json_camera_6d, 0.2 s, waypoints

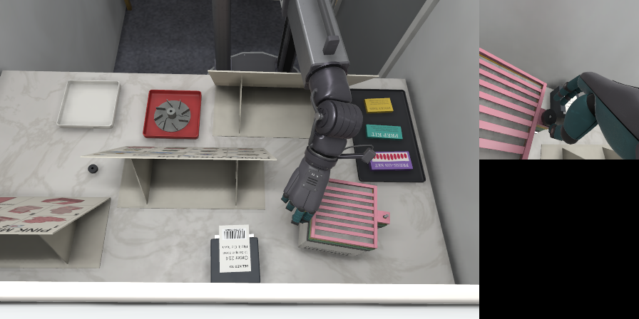R 145 109 739, -5 43 90, -39 82 -42, 42, tips 8 18 122, 24 75 123, 6 75 123, -9 32 78, -18 32 70. Base. Camera 902, 3 -40 -92
{"arm": {"position": [0.145, 0.109, 0.739], "rotation": [0.921, 0.369, -0.126, -0.387, 0.821, -0.420], "gripper": 0.042, "thumb": [0.008, 0.018, 0.122], "index": [0.024, 0.075, 0.123], "middle": [0.006, 0.075, 0.123], "ring": [-0.009, 0.032, 0.078], "little": [-0.018, 0.032, 0.070]}, "base": [0.000, 0.000, 0.000]}

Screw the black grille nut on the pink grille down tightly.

{"arm": {"position": [0.155, 0.102, 0.744], "rotation": [0.924, 0.361, -0.123, -0.380, 0.837, -0.395], "gripper": 0.044, "thumb": [0.015, 0.016, 0.122], "index": [0.024, 0.075, 0.123], "middle": [0.006, 0.075, 0.122], "ring": [-0.009, 0.031, 0.078], "little": [-0.018, 0.033, 0.070]}, "base": [0.000, 0.000, 0.000]}
